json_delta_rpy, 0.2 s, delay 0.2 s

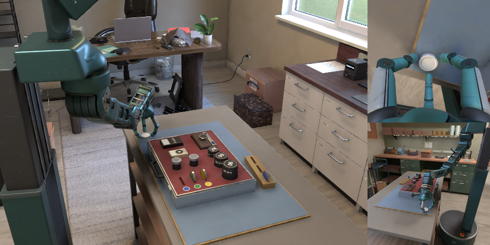R 239 594 31, 0 -1 -100, 8 -100 1, 52, tips 0 -35 152, 30 17 151, -30 17 151. Base. Camera 220 -1000 885, 11 89 -45, 99 -13 -1

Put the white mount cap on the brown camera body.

{"arm": {"grip": 0.39, "thumb": {"thumb_x": 0.0, "thumb_y": -1.2, "thumb_z": -0.2}, "index": {"index_x": 1.0, "index_y": 0.3, "index_z": 0.0}}}
